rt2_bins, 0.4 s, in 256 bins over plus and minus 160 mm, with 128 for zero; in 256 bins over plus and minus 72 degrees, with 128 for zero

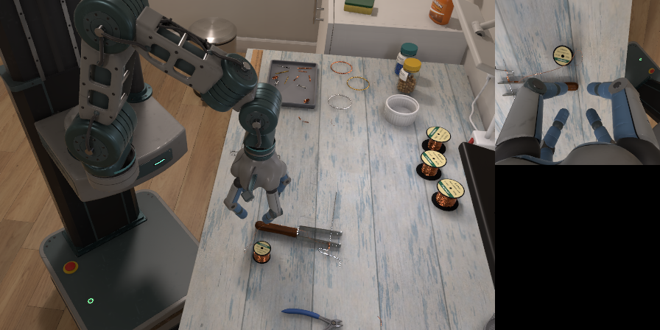R 457 177 73, 0 0 -100, -99 10 0, 54, tips 0 -37 158, 37 0 157, 0 36 157, -36 0 157. Camera 980 -258 869, -56 44 -71, 61 79 1

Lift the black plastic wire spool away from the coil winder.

0 132 127 126 128 128 128 177 128 131 127 124 128 127 128 124 127 132 128 127
